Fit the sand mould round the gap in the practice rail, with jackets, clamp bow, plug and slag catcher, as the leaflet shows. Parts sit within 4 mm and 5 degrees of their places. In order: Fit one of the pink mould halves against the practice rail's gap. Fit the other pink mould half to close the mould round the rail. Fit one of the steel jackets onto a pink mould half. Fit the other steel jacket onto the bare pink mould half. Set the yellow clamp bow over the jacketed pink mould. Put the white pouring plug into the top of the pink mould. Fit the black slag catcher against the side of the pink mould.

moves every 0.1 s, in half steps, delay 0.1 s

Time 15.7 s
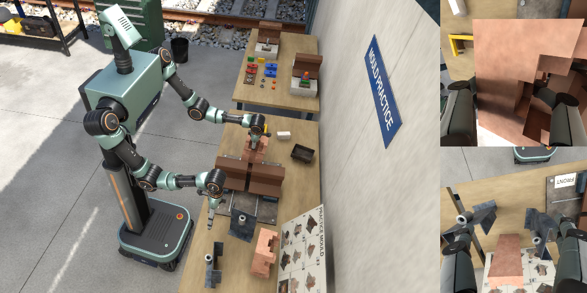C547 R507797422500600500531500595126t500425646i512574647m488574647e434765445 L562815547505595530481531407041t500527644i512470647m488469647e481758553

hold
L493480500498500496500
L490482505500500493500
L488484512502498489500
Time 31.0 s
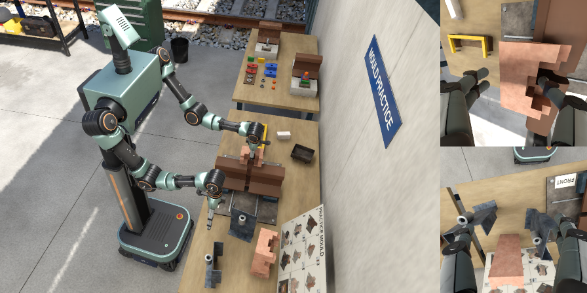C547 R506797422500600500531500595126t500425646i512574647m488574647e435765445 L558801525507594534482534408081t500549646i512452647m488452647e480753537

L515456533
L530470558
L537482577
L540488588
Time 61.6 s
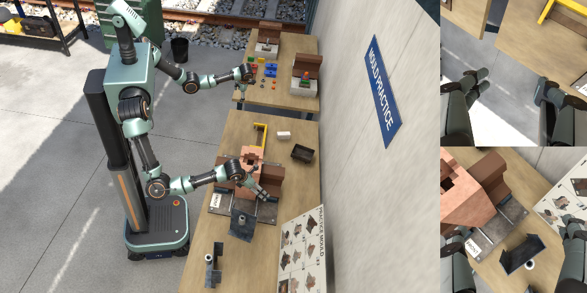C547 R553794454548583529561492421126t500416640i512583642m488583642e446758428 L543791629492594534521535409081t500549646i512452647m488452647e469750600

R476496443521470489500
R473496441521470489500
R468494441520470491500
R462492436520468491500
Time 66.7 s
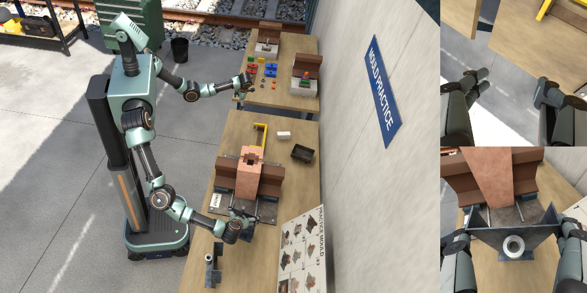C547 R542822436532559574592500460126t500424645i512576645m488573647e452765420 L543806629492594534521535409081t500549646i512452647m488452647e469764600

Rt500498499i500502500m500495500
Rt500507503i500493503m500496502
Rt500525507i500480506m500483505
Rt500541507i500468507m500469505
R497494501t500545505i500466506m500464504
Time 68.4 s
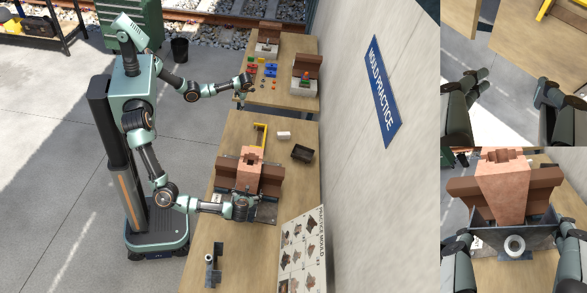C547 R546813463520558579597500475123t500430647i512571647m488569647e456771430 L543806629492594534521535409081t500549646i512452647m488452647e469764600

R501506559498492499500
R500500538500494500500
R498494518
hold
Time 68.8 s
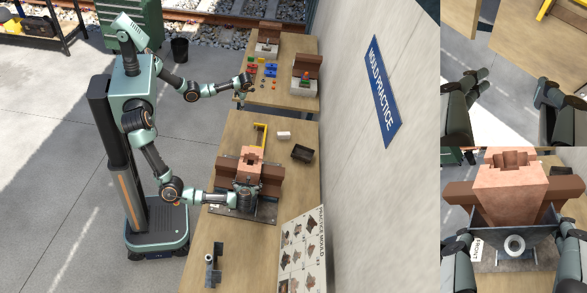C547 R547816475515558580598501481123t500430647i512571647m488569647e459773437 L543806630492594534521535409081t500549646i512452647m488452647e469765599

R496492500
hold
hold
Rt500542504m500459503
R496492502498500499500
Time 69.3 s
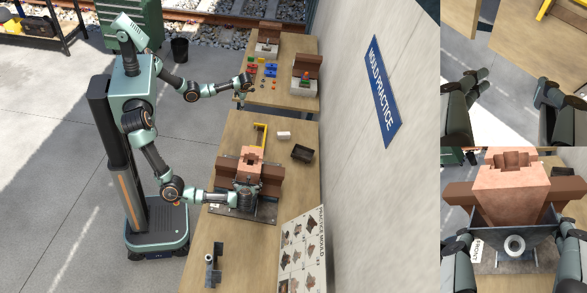C547 R547816475515558580598500481123t500430647i512571647m488569647e459773437 L543806629492594534521535409081t500549646i512452647m488452647e469765599

R494496506498502496500
R494498510498502496500
R496498514498502496500
R499494521
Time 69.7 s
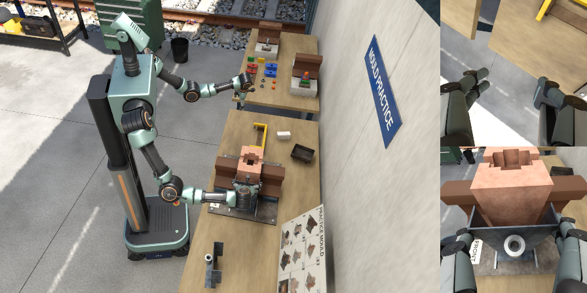C547 R547817477517559579598498480123t500430647i512571647m488569647e457774438 L543806629492594534521535409081t500549646i512452647m488452647e469764599

R501492529499500497500
R502492532
R503492530
R500490526
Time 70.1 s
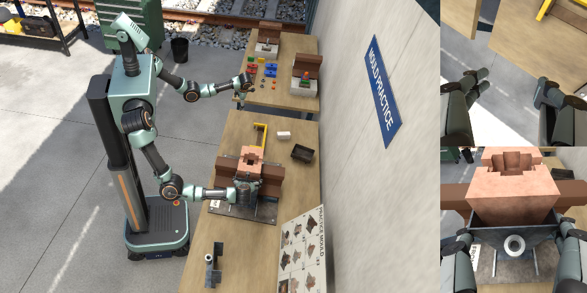C547 R548817483518559579598497480123t500430647i512571647m488569647e458776442 L543806629492594534521535409081t500549646i512452647m488452647e469764599

R501490522
R498492518
R499494513
R498496511t500541504m500458503
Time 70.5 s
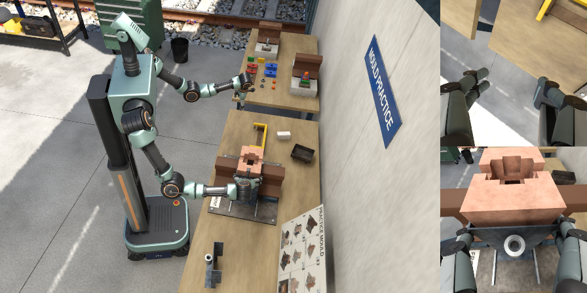C547 R549818487518559579598497480123t500430647i512571647m488569647e458777445 L543806629492594534521535409081t500549646i512452647m488452647e469765599

R498498508501500498500
R497496505
hold
hold
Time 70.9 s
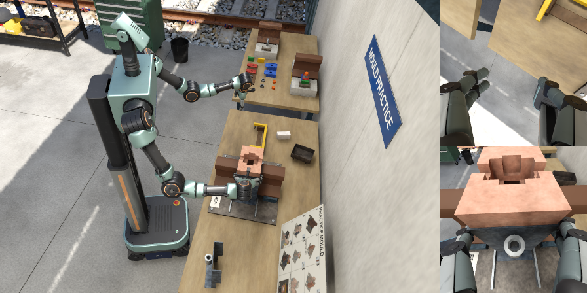C547 R549818488518558579598497480123t500430647i512571647m488569647e459777445 L543806629492594534521535409081t500549646i512452647m488452647e469765599

R496498502500500500500t500521504i500485504m500479504
Rt500501500i500500501m500500501
Rt500499500i500501500m500502500
Rt500498500i500502500m500503500
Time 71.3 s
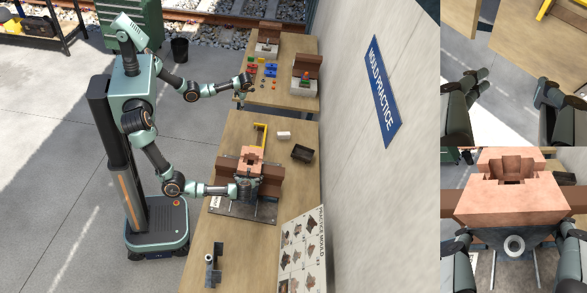C547 R550818488518558579598497480126t500428646i512573647m488571647e459777446 L543806629492594534521535409081t500549646i512452647m488452647e469764599

Rt500497500i500502499m500502499
R495500497t500493497i500507497m500507497 L500496500498500499500
R491494473t500491495i500508495m500509495 L510486492492500498500
R487486449t500493496i500506496m500507496 L523474481485500498500
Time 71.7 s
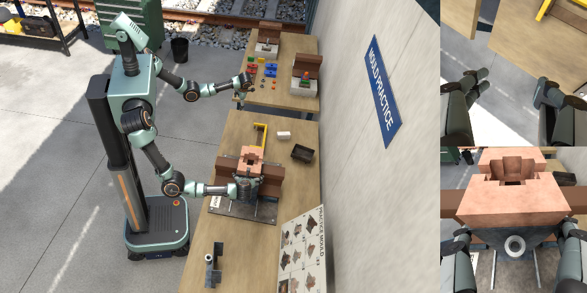C547 R549818486518558579598497480126t500421643i512579644m488578645e459777444 L544805629493595531521532408081t500549646i512452647m488452647e470763600

R486484442495498497500t500497498i500502498 L533462469477500495500
R487484449490494494500 L541454464472500492500
R490484466483490490500i500500501 L544452463469500493500
R494484482478486486500 L540456466471500494500
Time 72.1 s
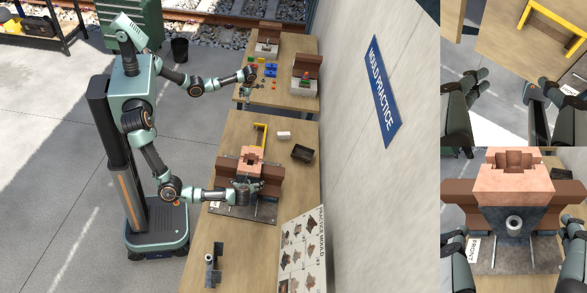C547 R547815475518563576598491484126t500418641i512581642m488581642e457774437 L553797621497599513522513403081t500549646i512452647m488452647e477754602

R496484491473484483500 L531464472478500494500
R497484493472484480500 L520474482484500495500
R494484494472484480500 L509484489
R493484493473484479500
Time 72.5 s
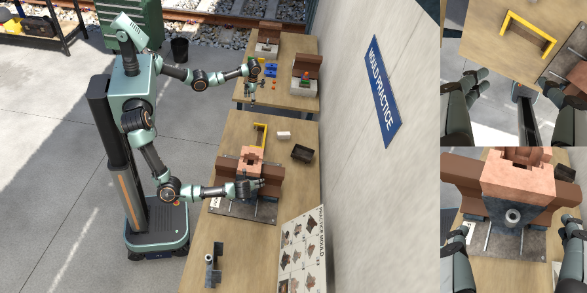C547 R547813473519573565597478497126t500418641i512581643m488581642e456774436 L558791616500600501522501403081t500549646i512452647m488452647e481748603

R494484494475484480500 L496498500498500499500
R496484495476484478500
R498486496476484478500
R496486495476484478500
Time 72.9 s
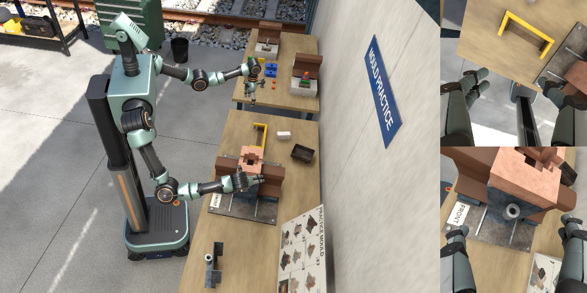C547 R546810472524582553592463515126t500418641i512581643m488581642e454775436 L558791616500600500522500403081t500549646i512452647m488452647e481748603

R495488497483488482500
R497490498488490485500
R497494498
hold
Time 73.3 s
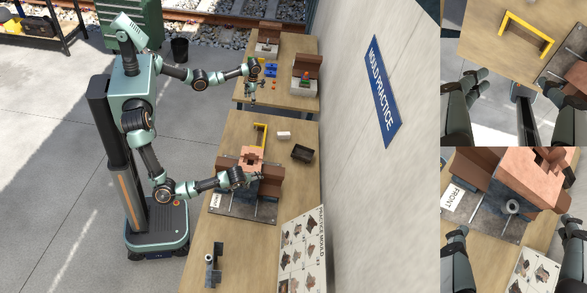C547 R546808471530584545585455528126t500418641i512581643m488581642e451776435 L558791616500600500522500403081t500549646i512452647m488452647e481748603

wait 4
R498498499
hold
hold
L496498502
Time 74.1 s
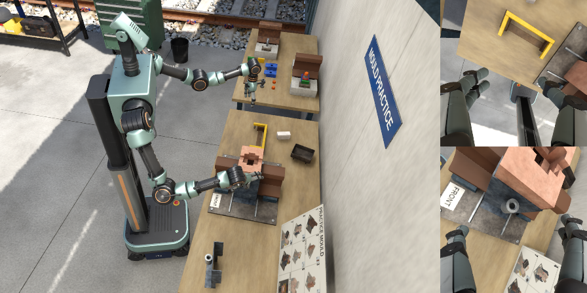C547 R546808470530584545585455527126t500418641i512581643m488581642e451776435 L558791616500600500522500403081t500549646i512452647m488452647e481748603

hold
B499499499
B495494494
B486484485
B476472475
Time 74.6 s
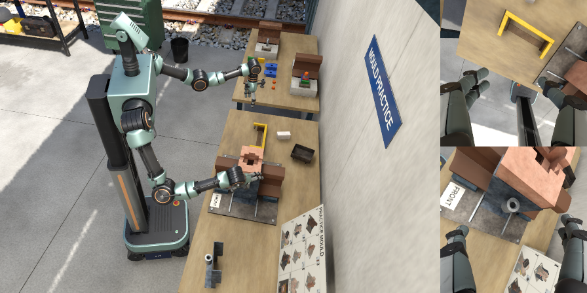C547 R545808468530584544586455527126t500418641i512581643m488581642e447776431 L559792614500600500521500402081t500549646i512452647m488452647e480748599

B467463466
R487498483501500498500 L488486481 B463459461
R492498490 B461457459
B463459461
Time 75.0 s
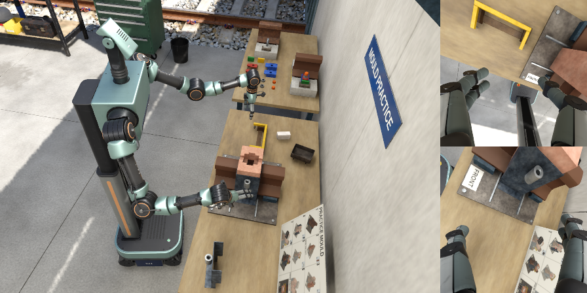C547 R523808434535584541588455517126t500418641i512581643m488581642e421776408 L553791578500600500511500401081t500549646i512452647m488452647e474748571

B469466467
B478476475
B488487486
hold
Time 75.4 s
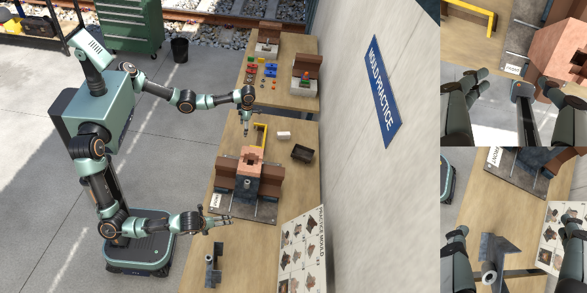C547 R503808408539584538589455509126t500418641i512581643m488581642e403776395 L545790548500600501502501400081t500549646i512452647m488452647e468747553

hold
hold
hold
hold
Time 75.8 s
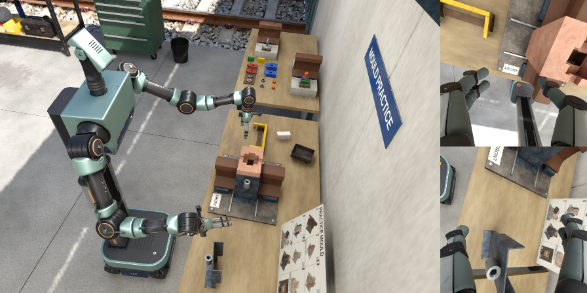C547 R505808410538584537589455509126t500418641i512581643m488581642e403776395 L547792550500600500502500400081t500549646i512452647m488452647e468748553

hold
hold
hold
hold
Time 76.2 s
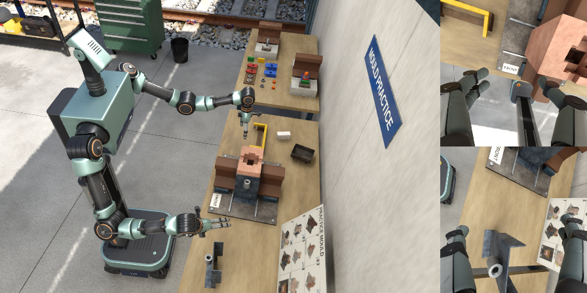C547 R503808409539584538589455509126t500418641i512581643m488581642e403776394 L546791549500600500502500400081t500549646i512452647m488452647e468748553

hold
R494498494493494500500t500498499i500502498m500502499
R490498486485488498500
R488498481477482495500
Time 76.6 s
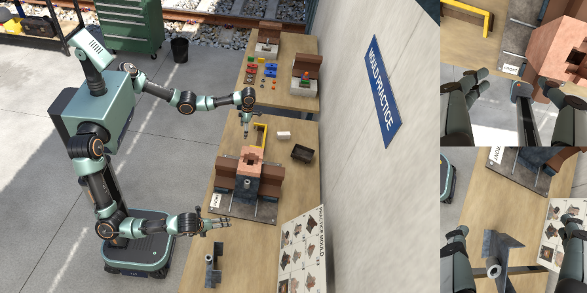C547 R503808409538585537589456512126t500418641i512581643m488581642e403776394 L546791549500600500502500400081t500549646i512452647m488452647e468748553

R487500480472480497500
R487498480472478497500
R488500478473476495500
R488500478472478492500
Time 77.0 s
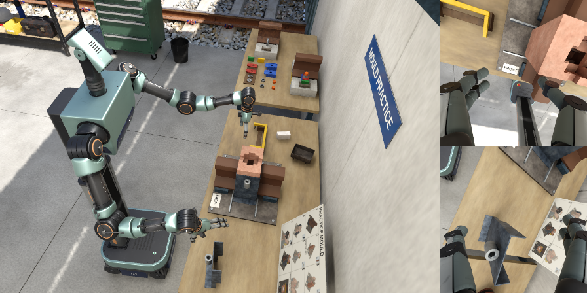C547 R501808404536590525584457533126t500416640i512583641m488583641e403776394 L546791549500600500502500400081t500549646i512452647m488452647e468748553

R488500478472478492500
R487500480473478490500
R488500481473478490500
R488500481473478490500
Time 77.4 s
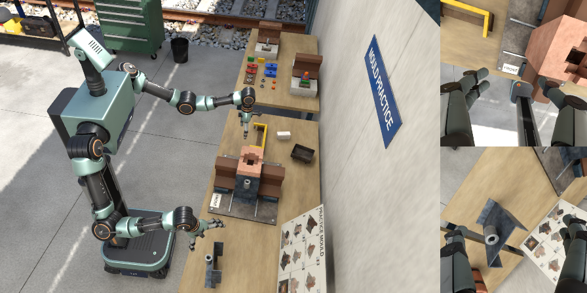C547 R499809398539591511573462557126t500416640i512583641m488583641e398776394 L546791549500600500502500400081t500549646i512452647m488452647e468748553

R489500479474478489500
R489500479475478487500
R488498481474478484500
R489498479474478484500
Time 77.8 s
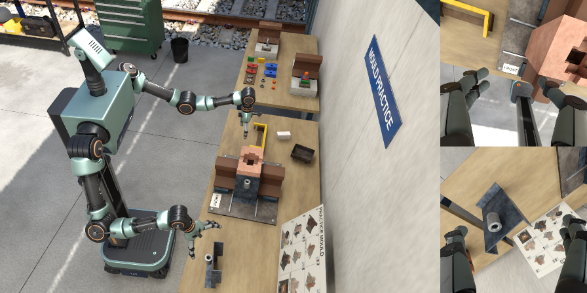C547 R497809394544590502560469573126t500416640i512583641m488583641e393776392 L546791549500600500502500400081t500549646i512452647m488452647e468748553

R488500481476478485500
R491502480477478484500
R492502483478478482500
R492502483477478481500
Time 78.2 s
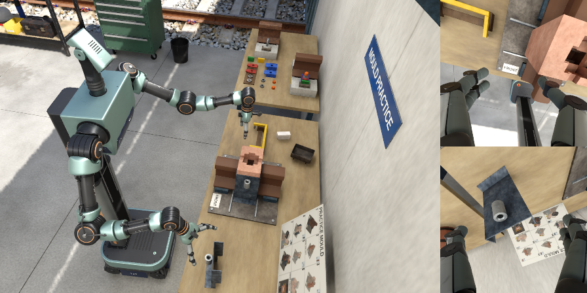C547 R495810389557582494541478589126t500416640i512583641m488583641e382773387 L546791549500600500502500400081t500549646i512452647m488452647e468748553

R491502485478478482500
R490506486479478480500
R491508488480478478500
R492508490480478478500
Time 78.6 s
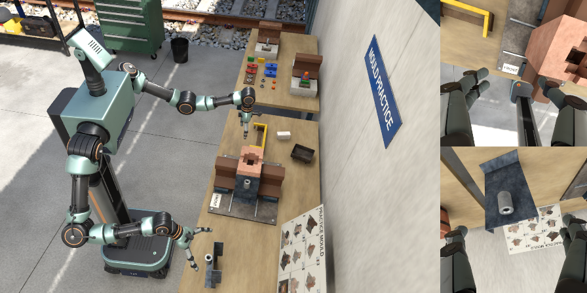C547 R494811385567574492525488596126t500416640i512583641m488583641e375769383 L546791549500600500502500400081t500549646i512452647m488452647e468748553

R492508490483480478500
R493506493485484482500
R496504495490488486500
R497500498
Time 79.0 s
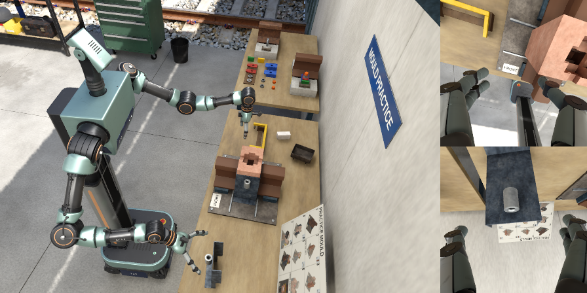C547 R493813383579561494508499600126t500416640i512583641m488583641e368765381 L546791549500600500502500400081t500549646i512452647m488452647e468747553

R497498501
hold
hold
R513510498498500499500
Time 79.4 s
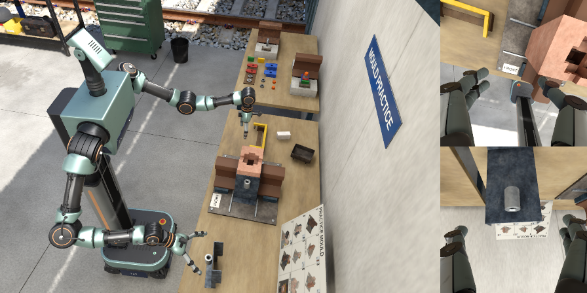C547 R493813383580559495507500600126t500416640i512583641m488583641e368765380 L546791549500600500502500400081t500549646i512452647m488452647e468747553

R531524496
R544532497
R549534500
R539528501
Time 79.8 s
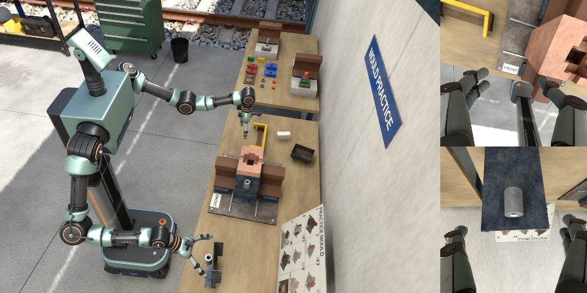C547 R502820382581559495506500600126t500416640i512583641m488583641e376775390 L546791549500600500502500400081t500549646i512452647m488452647e468747553

R526516500
R510506499
hold
hold
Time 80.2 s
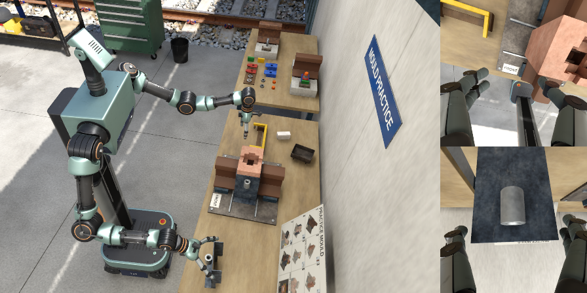C547 R506822382581559495506500600126t500416640i512583641m488583641e380777393 L546791549500600500502500400081t500549646i512452647m488452647e468748553

hold
R499498502t500506503i500496502m500496502
Rt500506504i500496503m500495503
Ri500496503
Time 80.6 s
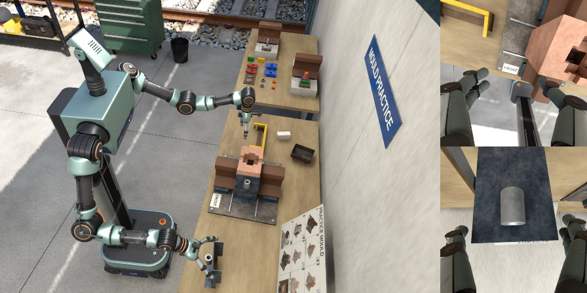C547 R506822382581559495506500600126t500420643i512581642m488581643e380777393 L546791549500600500502500400081t500549646i512452647m488452647e468748553

Rt500503502i500496502m500496502
Rt500504502i500494503m500496503
Rm500496503
Rt500503501m500496502
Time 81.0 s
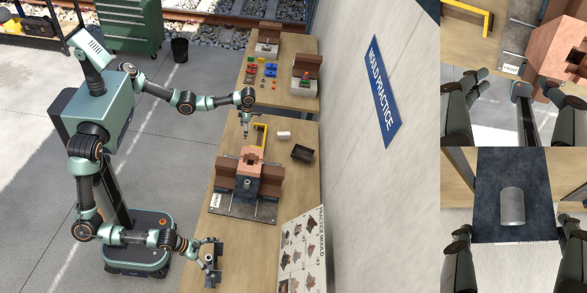C547 R506822382581559495507500600126t500424645i512576645m488577645e380777393 L546791549500600500502500400081t500549646i512452647m488452647e468748553

Rt500503500i500497501m500499500
Rt500498499i500495501
Ri500494501
Ri500494500
Rt500510503i500494502m500494502
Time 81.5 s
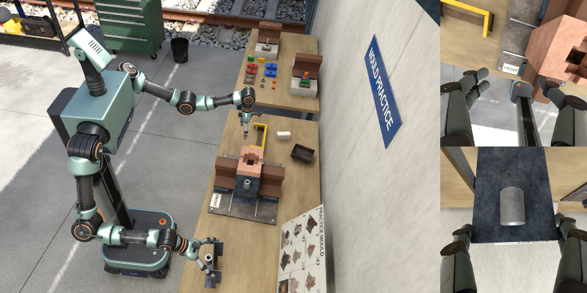C547 R506822382581559495506500600126t500423645i512571646m488577645e380777393 L546791549500600500502500400081t500549646i512452647m488452647e468748553

Rt500527507i500482505m500481506
Rt500543506i500469506m500468507
R497494501t500545504i500463505m500466506
R499476502t500545502i500461503m500466506
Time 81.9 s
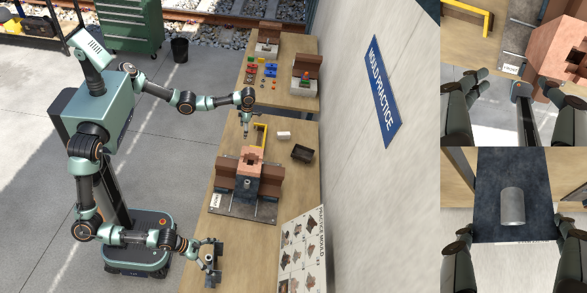C547 R506822382581559495506500600124t500430647i512570647m488571647e380777393 L546791549500600500502500400081t500549646i512452647m488452647e468748553

R502452501i500460503
R506426501499504497500
R509412501499508497500
R522416499501518498500
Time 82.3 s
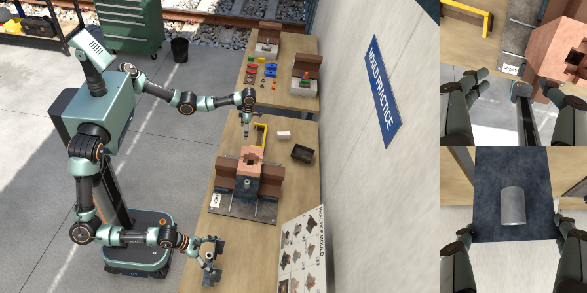C547 R507814381580559493509500600123t500431646i512570647m488571647e380775390 L547791548500600500502500400081t500549646i512452647m488452647e468748553

R539422494500528500500
R552426492500534500500
R558426489498536499500
R559422487498538499500
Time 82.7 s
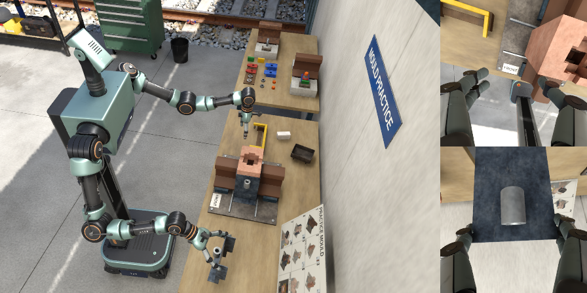C547 R517799378577559476530500595123t500431646i512570647m488571647e390777393 L546791549500600500502500400081t500549646i512452647m488452647e468748553

R558418486498538499500
R557416488498538499500
R557416488500538500500
R556418490500538500500
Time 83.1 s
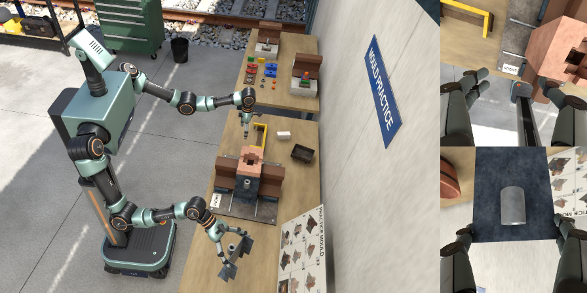C547 R530784374567559455556500583123t500431646i512570647m488571647e413779406 L546791549500600500502500400081t500549646i512452647m488452647e468748553

R556420490498538499500
R553420490498536499500
R545424492498532499500
R531440496500524500500
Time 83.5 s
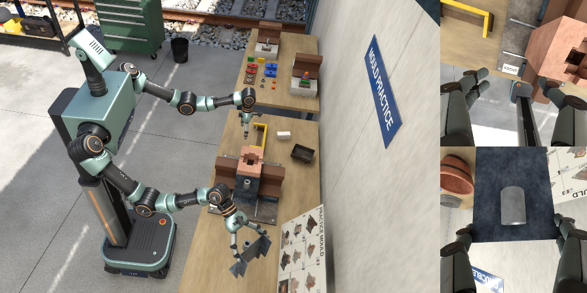C547 R544768370550559437578501563123t500431646i512570647m488571647e440765418 L547791549500600500502500400081t500549646i512452647m488452647e467748553

R518454497500516500500
R504470500
hold
hold
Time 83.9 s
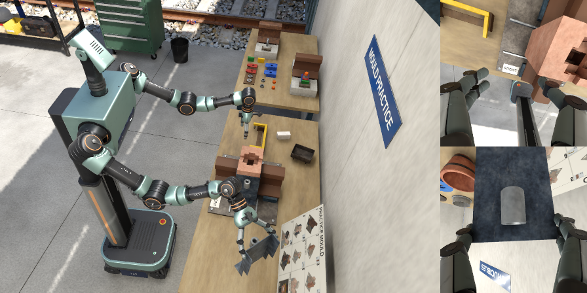C547 R547763369546559433582501557123t500431646i512570647m488571647e446759419 L547791549500600500502500400081t500549646i512452647m488452647e467748553

hold
hold
hold
R492488505
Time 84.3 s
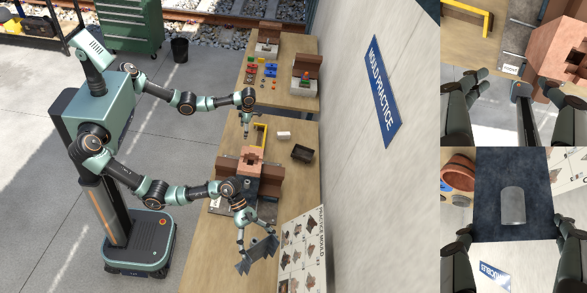C547 R547763369546559433582501557123t500431646i512570647m488571647e446759419 L547791549500600500502500400081t500549646i512452647m488452647e467748553

R492486505
hold
hold
Ri500459504m500468507
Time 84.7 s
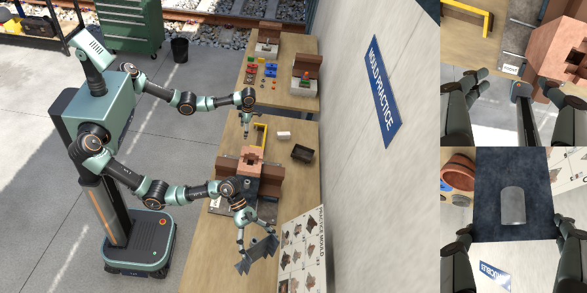C547 R547763369546559433582501557123t500431646i512570647m488571647e446759419 L546791549500600500502500400081t500549646i512452647m488452647e467748553

hold
B500501500
B502506501
B504513502
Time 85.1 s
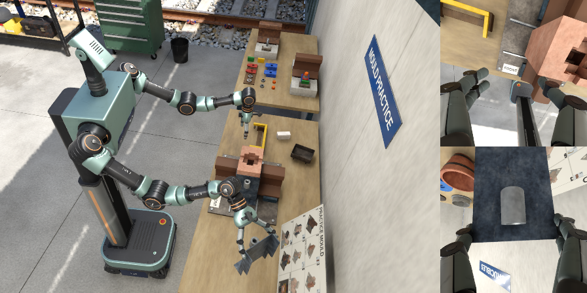C547 R547763369546559433582501557123t500431646i512570647m488571647e446759419 L547791549500600500502500400081t500549646i512452647m488452647e467748553

B507521502
B509529503
B511535505
B513542506
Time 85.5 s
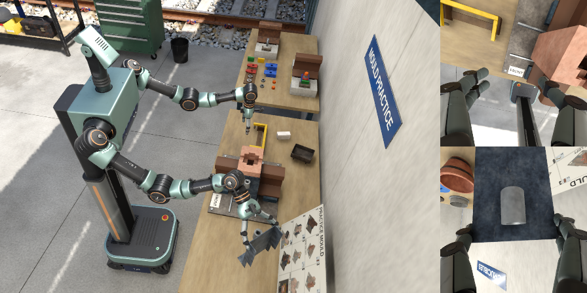C547 R553763382547559434581501558123t500431646i512570647m488571647e452759432 L551791562500600500503500400081t500549646i512452647m488452647e472748566

B515548506
R492488505 B517553506
B518556507
B519561508
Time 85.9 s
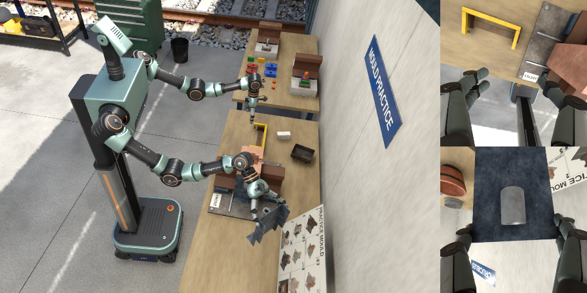C547 R563763404548559435580501559123t500431646i512570647m488571647e460759449 L558791584500600500504500400081t500549646i512452647m488452647e478748583

B520564508
B520565508
B521568509
B521569509
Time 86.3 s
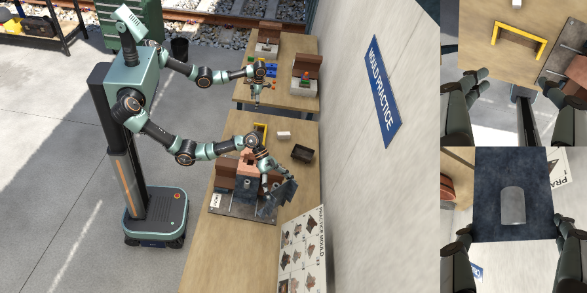C547 R578763440550559436579501562123t500431646i512570647m488571647e475759485 L568791620500600500507500400081t500549646i512452647m488452647e489748620

Rm500469506 B521567509
B520565509
L493496500 B520564508
B520563508
